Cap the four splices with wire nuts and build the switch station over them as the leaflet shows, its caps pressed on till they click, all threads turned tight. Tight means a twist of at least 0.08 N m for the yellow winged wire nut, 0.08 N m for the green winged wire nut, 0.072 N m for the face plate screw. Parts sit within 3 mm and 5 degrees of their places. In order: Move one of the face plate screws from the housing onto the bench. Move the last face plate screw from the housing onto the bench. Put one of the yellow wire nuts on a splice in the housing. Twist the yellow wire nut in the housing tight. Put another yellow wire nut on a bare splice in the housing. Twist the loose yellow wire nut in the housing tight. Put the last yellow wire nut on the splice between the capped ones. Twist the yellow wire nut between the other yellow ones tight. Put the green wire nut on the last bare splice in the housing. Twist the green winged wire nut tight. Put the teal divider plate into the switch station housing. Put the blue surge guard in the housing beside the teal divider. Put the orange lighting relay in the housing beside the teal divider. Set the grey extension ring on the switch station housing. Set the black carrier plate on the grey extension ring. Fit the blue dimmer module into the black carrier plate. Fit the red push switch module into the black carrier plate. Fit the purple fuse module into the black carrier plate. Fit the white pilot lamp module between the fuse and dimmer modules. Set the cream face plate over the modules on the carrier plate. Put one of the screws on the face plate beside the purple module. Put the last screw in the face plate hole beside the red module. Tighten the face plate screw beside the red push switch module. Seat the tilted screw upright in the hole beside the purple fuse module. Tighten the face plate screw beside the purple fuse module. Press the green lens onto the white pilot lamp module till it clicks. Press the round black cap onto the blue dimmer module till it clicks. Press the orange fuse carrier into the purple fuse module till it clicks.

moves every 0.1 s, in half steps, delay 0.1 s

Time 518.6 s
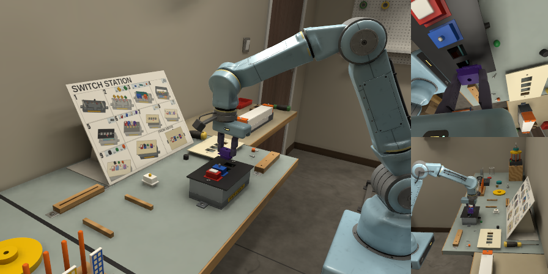C520 R518589453499600500417500556033e592505436

hold
hold
hold
hold
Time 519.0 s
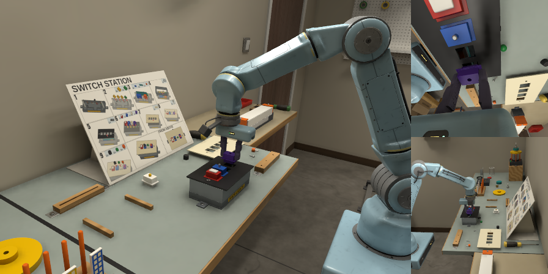C520 R519590451500600500414500551033e592505436

R502508500498500500500
R504514498496500500500
R502514498
R500512500
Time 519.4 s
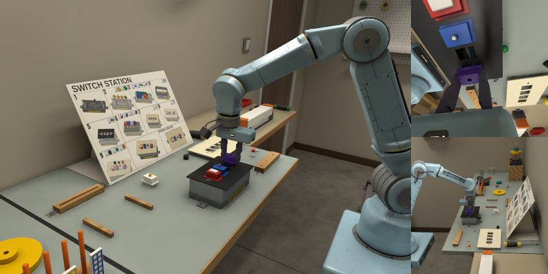C520 R519592451500600498414501551033e592505436

R500514500
R500516500
R500510500
R500504500
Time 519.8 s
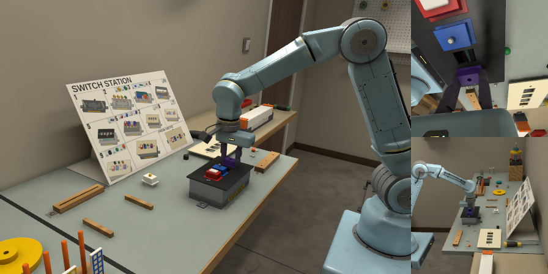C520 R519595451500600498414501551033e591506437

hold
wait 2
R500502500498500500510
R500502500498500500506
hold
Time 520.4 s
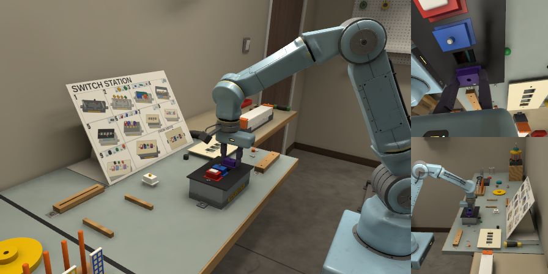C520 R519595451500600498414501551040e590506437

hold
R500494500
R500484502
R500472502
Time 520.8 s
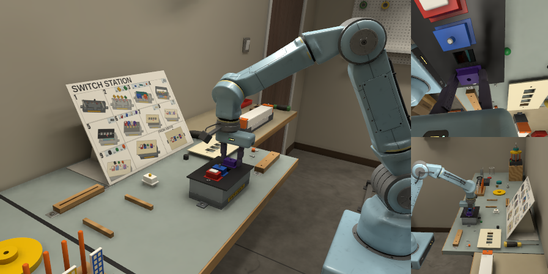C520 R519593451500600498414501551039e591505437

R498466502
R484468498
R462480496500502500500
R434494494498502502503
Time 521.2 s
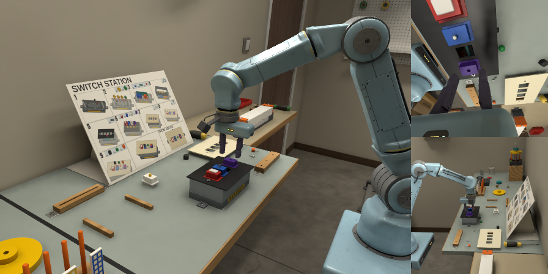C520 R516587451500600498415501552039e590506436

R410504493493504505500
R396512492491504505500
R393516489493504505500
R393522489493504507500e420564516
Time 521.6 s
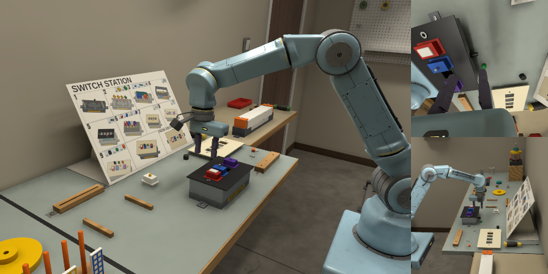C520 R494589449497600493416501554042e574516438

R395524490491504507500e422572518
R394528492491504507500e420584514
R397532488493504507500e421594510
R410538491495504506500e429594507
